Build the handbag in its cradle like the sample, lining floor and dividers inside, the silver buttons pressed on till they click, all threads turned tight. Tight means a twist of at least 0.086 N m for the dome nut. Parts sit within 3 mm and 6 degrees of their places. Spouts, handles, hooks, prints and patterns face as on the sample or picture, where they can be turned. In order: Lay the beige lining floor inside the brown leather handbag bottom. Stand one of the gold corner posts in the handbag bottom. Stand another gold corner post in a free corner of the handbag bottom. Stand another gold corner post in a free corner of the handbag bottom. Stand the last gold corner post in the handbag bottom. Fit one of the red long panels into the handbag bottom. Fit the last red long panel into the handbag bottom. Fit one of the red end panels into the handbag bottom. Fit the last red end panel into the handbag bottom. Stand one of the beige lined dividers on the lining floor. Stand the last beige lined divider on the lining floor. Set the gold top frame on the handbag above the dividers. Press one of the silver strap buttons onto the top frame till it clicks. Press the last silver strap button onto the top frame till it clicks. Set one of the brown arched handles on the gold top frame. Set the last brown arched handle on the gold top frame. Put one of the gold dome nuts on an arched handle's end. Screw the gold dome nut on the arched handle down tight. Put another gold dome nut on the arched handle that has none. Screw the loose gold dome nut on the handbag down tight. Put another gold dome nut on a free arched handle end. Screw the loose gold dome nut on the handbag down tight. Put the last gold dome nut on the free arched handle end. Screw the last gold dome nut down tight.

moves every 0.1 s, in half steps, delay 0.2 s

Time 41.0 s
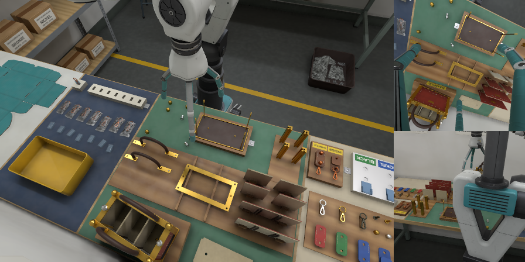C558 R492617343500600500588500452175t500404700i583548700m417548700e424559403

R503498500
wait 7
R503498503
hold
B500502500
B500509500
B501518500
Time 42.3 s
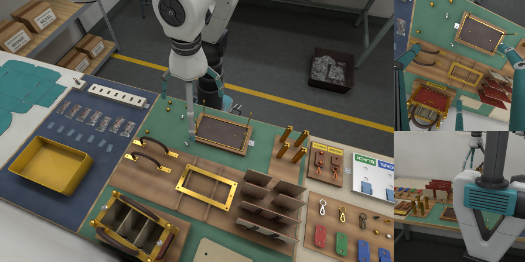C558 R492617343500600500588500452175t500404700i583548700m417548700e424559403

B501529500
B502538500
B502546500
B502552500
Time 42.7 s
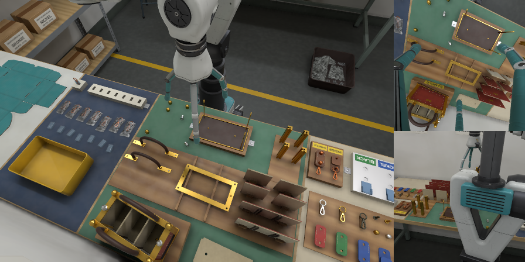C558 R496617340501600500588499452175t500404700i583548700m417548700e430559399

B502558500
R501498501 B503564499
B503568499
B503571500
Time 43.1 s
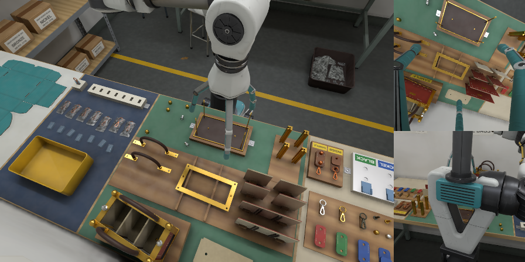C558 R515617329500600500588500452175t500404700i583548700m417548700e449559388

B503573500
B503574500
B503574500
B503572500
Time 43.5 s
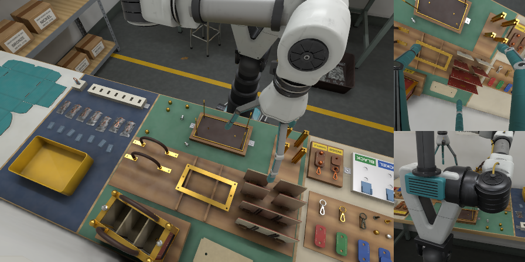C558 R543617312500600500588500452175t500404700i583548700m417548700e479559370

B503569500
B502565500
B502560500
B502553500
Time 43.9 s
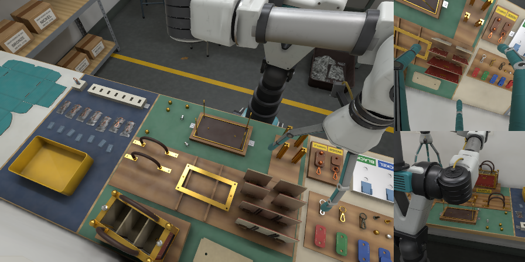C558 R568617296500600500588500452175t500404700i583548700m417548700e503559355

B502545500
B502537500
B501529500
B501520500
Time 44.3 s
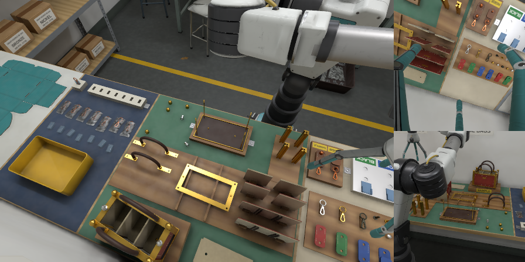C558 R585618286500600500588500452175t500404700i583548700m417548700e516559347

B500511500
hold
hold
hold
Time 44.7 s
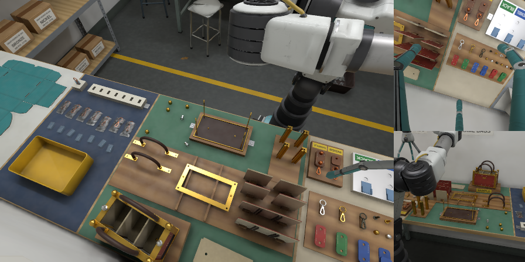C558 R593617282500600500588500452175t500404700i583548700m417548700e524559343

hold
hold
hold
hold
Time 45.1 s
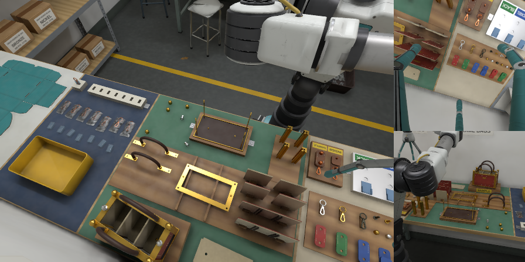C558 R592617282500600500588500452175t500404700i583548700m417548700e524559343

hold
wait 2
R501498499499502501500
R497498497497504500500
R490498493493510502500
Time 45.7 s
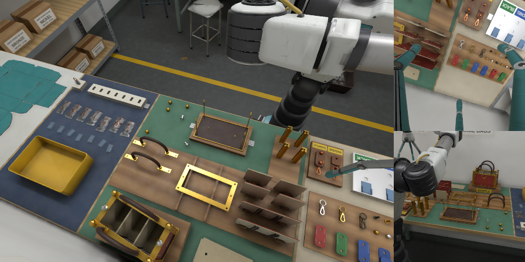C558 R592617282500600500588500452175t500404700i583548700m417548700e524559343

R481500488489514500500
R471500484483522501500
R462498479479526500500
R456496476474532498500e450492530
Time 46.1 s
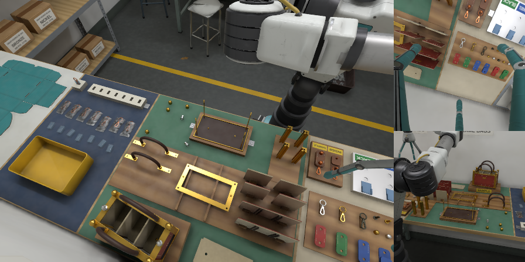C558 R590617281500600497586499448175t500404700i583548700m417548700e523559343

R449494475470536497500e444488538
R444494476466540496500e440488542
R440492477463542493500e434490548
R437490480460544488500e428488558
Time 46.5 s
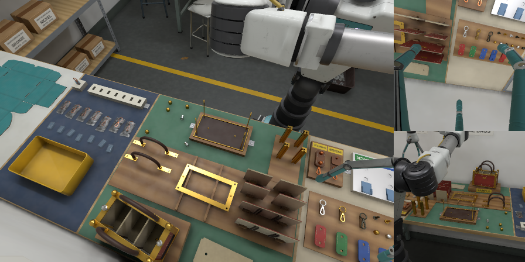C558 R583617276499599484576491436175t500404700i583548700m417548700e516558348

R438486484458544481500e421488569
R444480490455544475500e416492577
R453474492452540467500e415496584
R468464490449534458500e416502589
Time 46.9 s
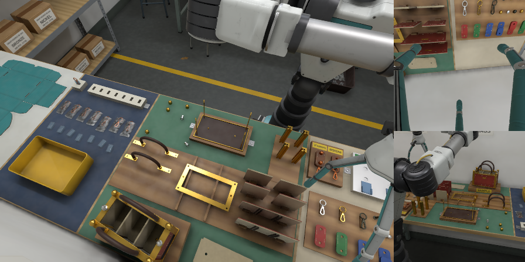C558 R573616271498593464558472423175t500404700i583548700m417548700e505555356

R491450483448522450500e426502587
R514434475447506449500e437506578
R535420464448490450500e451504566
R551408460447476457500e463508550
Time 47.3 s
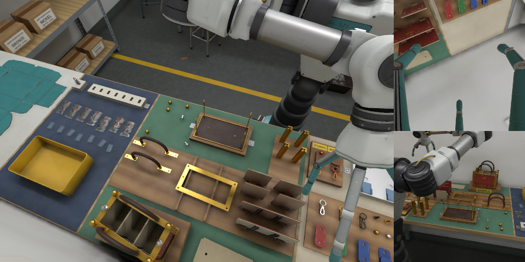C558 R567610268506579440533441426175t500404700i583548700m417548700e492554370

R560398458449464464500e475510534
R565396465449456473500e481510523
R567398474450450481500e484510518
R566406490450444487500e488514510
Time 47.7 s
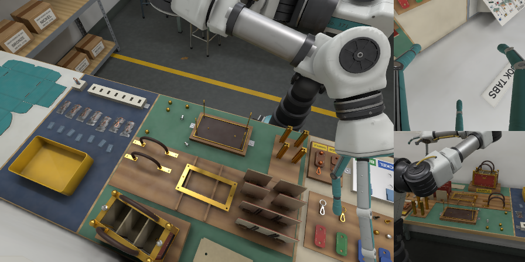C558 R575595260530555422520416449175t500404700i583548700m417548700e486555378

R565422508452438496500e490512507
R561438526453434503500e492516503
R556456543455432510500e492514503
R548472560456430519500e493514502
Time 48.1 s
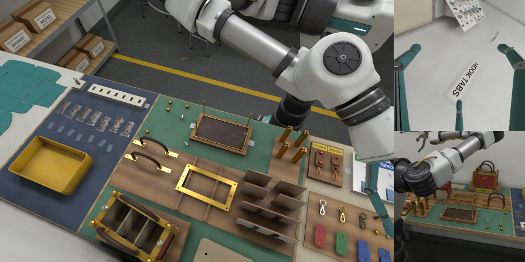C558 R588576258559528424524404484175t500404700i583548700m417548700e484555380

R538492580456428527500e492516503
R526510599455424537500e489512509
R508528619454422545500e486512515
R489544634451422553500e482518519
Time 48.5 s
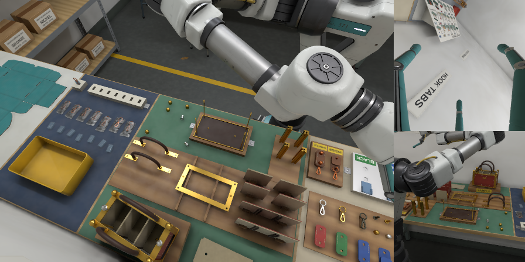C558 R596571268582519446534408518175t500404700i583548700m417548700e483557381

R467562640450424560500e474522531
R441574638452428567500e473518538
R418586628455434570500e472520542
R399590613459440571500e475518542
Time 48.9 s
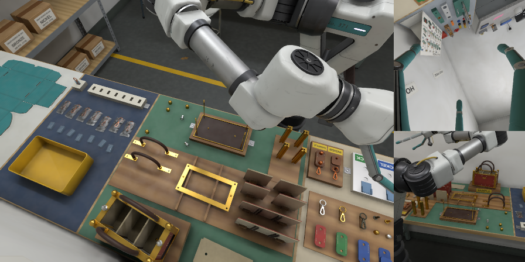C558 R595579291591534475542429557175t500404700i583548700m417548700e480559386

R380592596466448572500e474522544
R366590581472454572500e476518544
R354586567478462572500e477518546
R348576556483468569500e481516542
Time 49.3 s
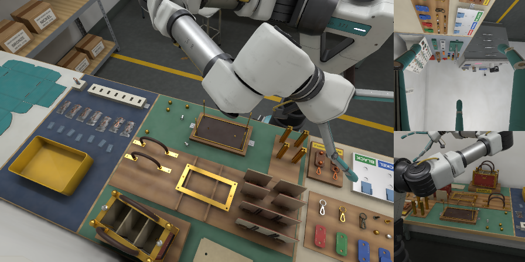C558 R577596310577563491541462583175t500404700i583548700m417548700e475562393

R344566547489474568500e482514540
R345554542493480564500e485514537
R349544538497486560500e486514536
R357532535500490554500e487512535
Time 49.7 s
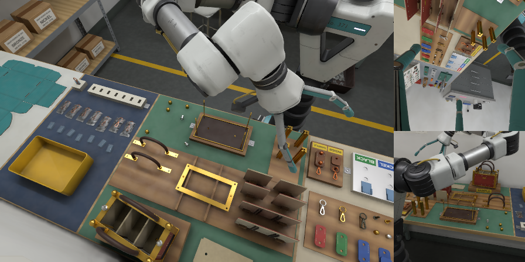C558 R551611319550587495535485592175t500404700i583548700m417548700e472565400

R367522533502494551500e490508532
R380514531505498545500e491508527
R395508529505500539500e493510523
R412504525504502534500e492512520
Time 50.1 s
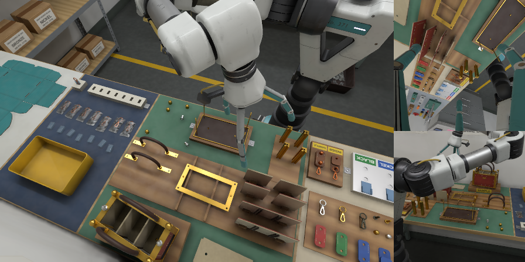C558 R528617324526596496533494594175t500404700i583548700m417548700e471566404

R427502523504502528500
R444500519504502522500
R461498513
R479496508502500510500
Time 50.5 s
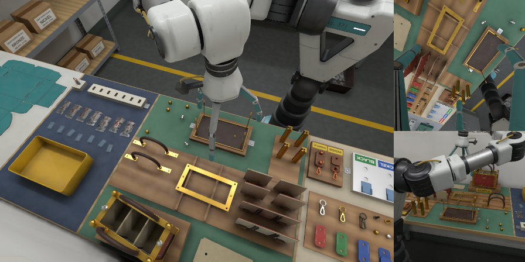C558 R511618329507600499534499594175t500404700i583548700m417548700e470568407

hold
hold
hold
R501498501500500500500
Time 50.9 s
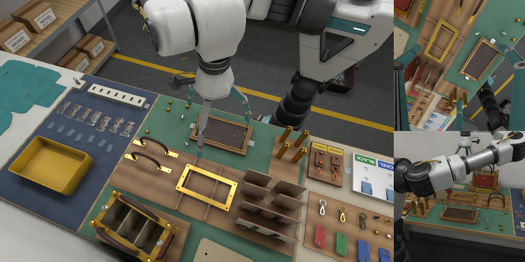C558 R505618330500600500535500594175t500404700i583548700m417548700e470567409

hold
R503496503
R504496501e497514500
R504494501e496520499
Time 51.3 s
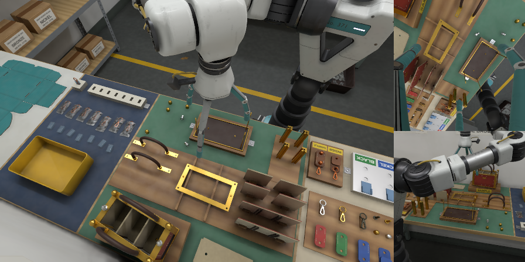C558 R505618330500600500535500594175t500404700i583548700m417548700e470567409

Re496526496
R503496500e496528496
Re495530493
R503500500e495530493
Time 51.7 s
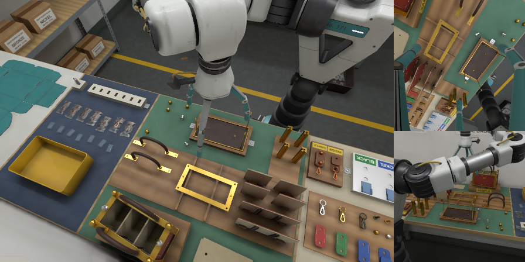C558 R505618330500600500535500594175t500404700i583548700m417548700e469569408

Re496524496
hold
R504496501
hold
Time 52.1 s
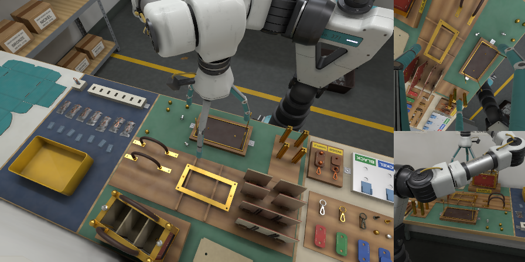C558 R505618330500600500535500594175t500404700i583548700m417548700e469573407

hold
hold
hold
R506508481t500504500i496498500m504498500
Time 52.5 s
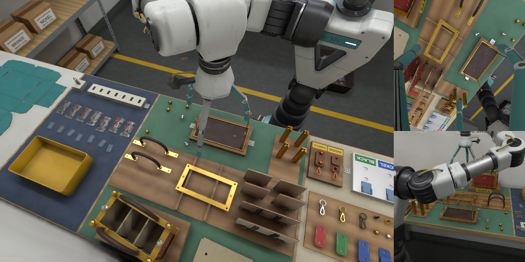C558 R505618330500600500535500594175t500404700i583548700m417548700e469574406

R508516459t500510500i491495500m509495500
R512530427500502500500t500512500i490494500m510494500
R513540403t500511500i490494500m509494500
R515546386t500511500i490494500m510494500
R519550376t500511500i491495500m510495500
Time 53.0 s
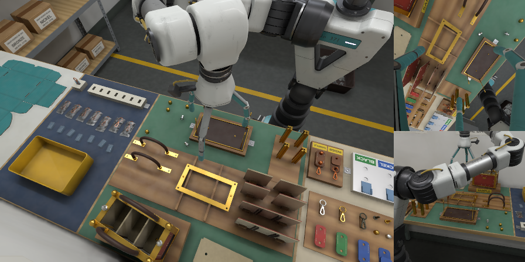C558 R506620325500600500535500594159t500414700i574543700m426543700e470574402

R518552370499502501500t500511500i490495500m510495500e539508398
R520556369t500511500i490494500m510495500
R517556369t500501500i499499500m501499500
R518558370497502500500t500514500i483490500m518489500
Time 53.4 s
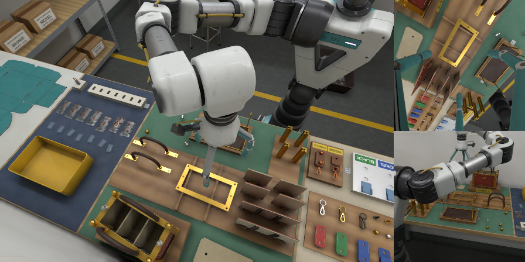C558 R508628306501600501536499593129t500429700i561536700m439536700e475575386

R517564375t500502500i498499500m501499500
R516572379497504500500t500501500i499499500m501499500
R515584389t500497499i505503499m495503499
R514596399
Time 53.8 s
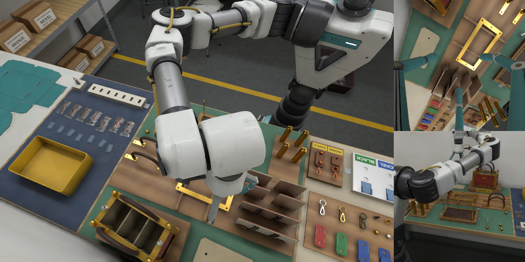C558 R510639283501600501537499593106t500439700i551529700m449529700e486580365

R513608409497502503500t500501500
R512614419
R511612429
R510604439499502501500
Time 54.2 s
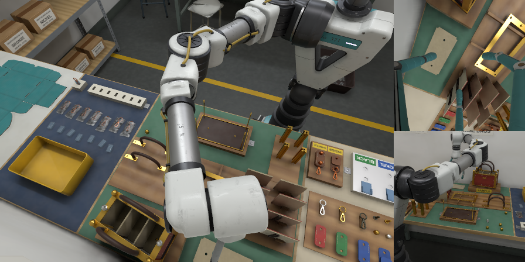C558 R512655266501600501538499592110t500439699i553531699m447531699e496588352

R509584451
R507562463
R505536477
hold
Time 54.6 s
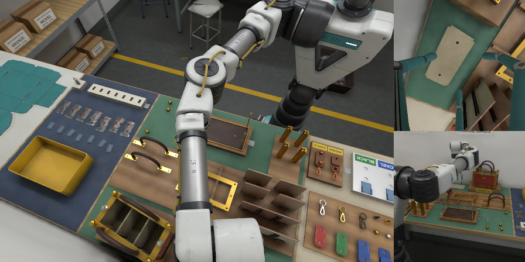C558 R513672256500600501539499592110t500439700i553531699m447531699e505597344

hold
hold
R503498503
hold
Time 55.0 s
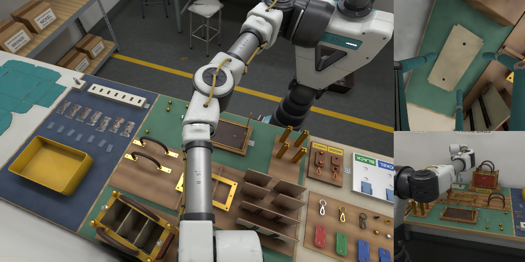C558 R513675254500600501539500592110t500439700i553531699m447531699e506598343

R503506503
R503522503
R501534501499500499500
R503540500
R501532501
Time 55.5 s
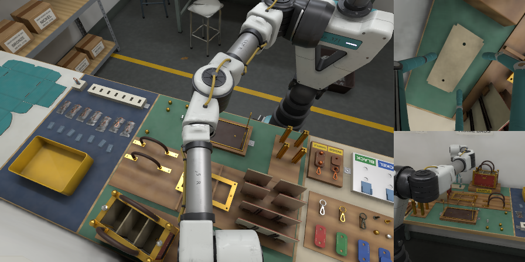C558 R513677254500600500539500592110t500439700i553531699m447531699e506598343

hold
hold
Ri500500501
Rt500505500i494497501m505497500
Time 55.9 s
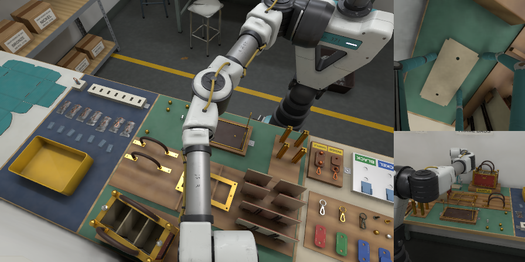C558 R513682254500600500539500592110t500439700i553531699m447531699e506602344

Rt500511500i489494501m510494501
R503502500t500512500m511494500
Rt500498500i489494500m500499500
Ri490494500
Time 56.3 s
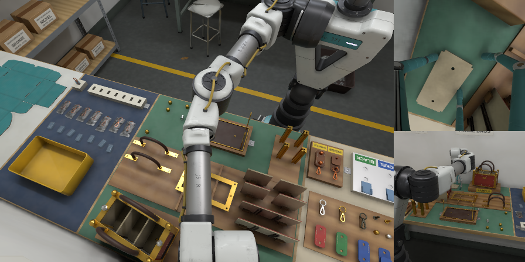C558 R513682254500600500539500592101t500445700i549528699m450531700e506602343

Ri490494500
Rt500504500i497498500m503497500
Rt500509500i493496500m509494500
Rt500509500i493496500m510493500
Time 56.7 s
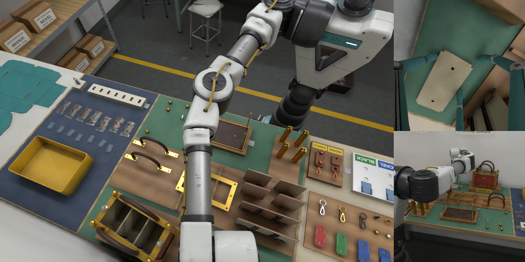C558 R513682254500600500539500592099t500441700i543525699m449530699e506602343

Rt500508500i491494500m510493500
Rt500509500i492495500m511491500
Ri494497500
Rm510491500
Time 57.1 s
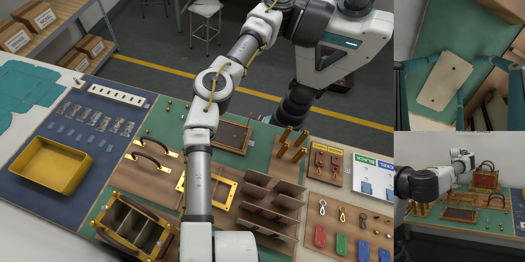C558 R513682254500600500539500592092t500445700i539522699m452530699e506602343

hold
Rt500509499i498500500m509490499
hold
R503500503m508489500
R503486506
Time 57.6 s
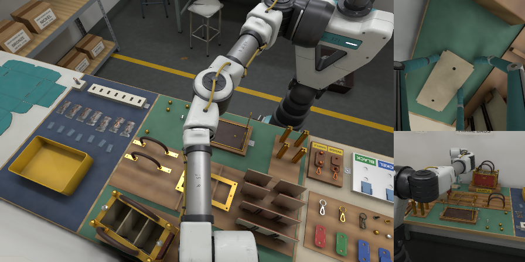C558 R513682254500600500539500592090t500446699i537522699m452531699e506602343

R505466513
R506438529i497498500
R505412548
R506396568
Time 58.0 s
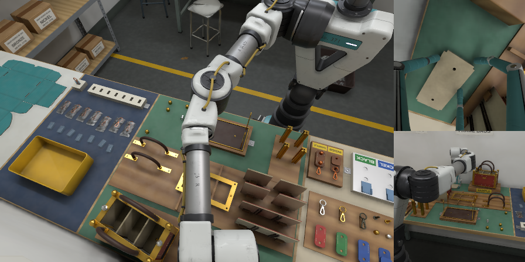C558 R513678255500600500539500592089t500447699i535521699m451530700e504599345

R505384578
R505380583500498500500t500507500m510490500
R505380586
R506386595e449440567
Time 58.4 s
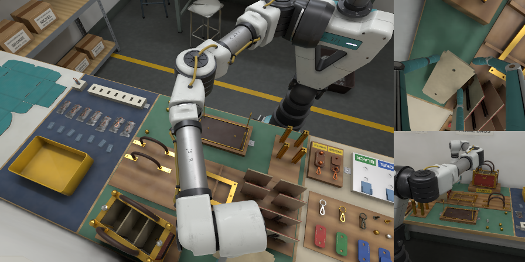C558 R514664265500600499539501592087t500447699i533520699m451530700e496593352

R506396603
R508414616
R508432627503498500500
R507456637
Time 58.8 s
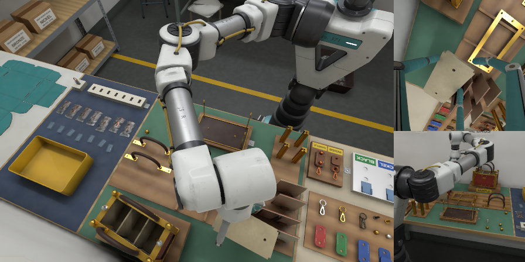C558 R514646280500600499538501592087t500446699i533520699m451530700e487582363

R506472641
R508484645501498499500
R508490645
R508494645e454510615
